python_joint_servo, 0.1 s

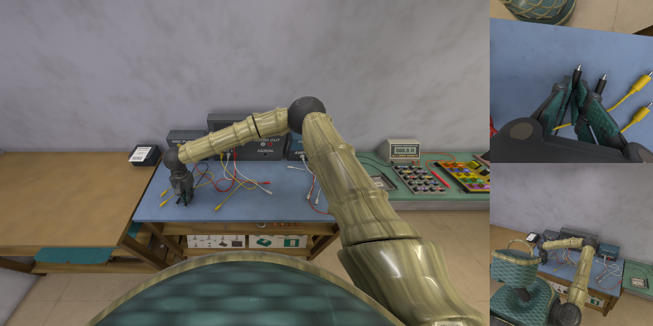R joints 96 0 70 99 -81 -68 -74, 548 265 22, -10 2 -100, 20 98 0, 11. Torso joints 582. Base. Head 0 46. Camera 131 0 682, 70 0 -72, 0 -100 0
arm.servo_j([1.670, 0.006, 1.222, 1.726, -1.422, -1.184, -1.285])
arm.gripper.move(0.011)
torso.move(0.582)
base.move(0.000, 0.000, 0.000)
head.move(-0.003, 0.801)

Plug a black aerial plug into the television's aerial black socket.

arm.servo_j([1.705, 0.034, 1.243, 1.760, -1.397, -1.195, -1.216])
arm.gripper.move(0.000)
torso.move(0.579)
